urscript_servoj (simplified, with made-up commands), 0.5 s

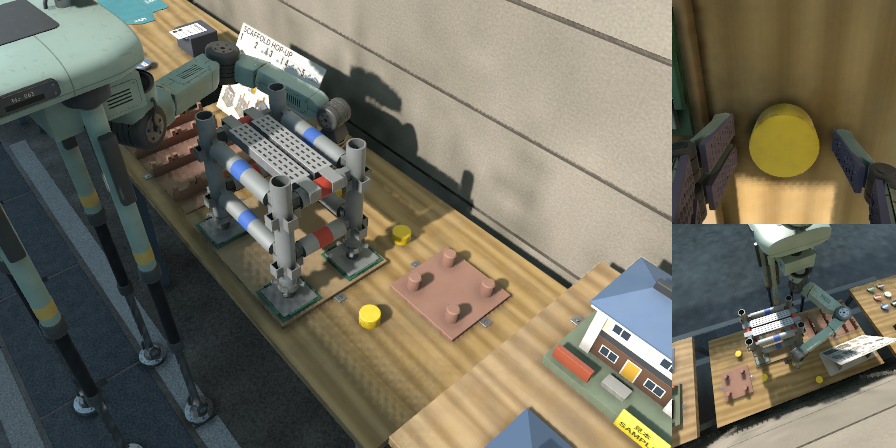R joints -26 88 98 106 94 83 15, 659 -217 709, -1 0 -100, 100 -9 -1, 76. Torso joints 602. Base. Camera -210 -1124 1770, 50 52 -69, 72 -69 0
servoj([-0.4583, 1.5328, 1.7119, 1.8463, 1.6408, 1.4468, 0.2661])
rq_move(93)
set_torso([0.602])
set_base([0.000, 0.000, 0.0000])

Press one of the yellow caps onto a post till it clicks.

servoj([-0.4609, 1.5234, 1.7108, 1.8492, 1.6533, 1.4470, 0.2650])
rq_move(221)
set_torso([0.601])
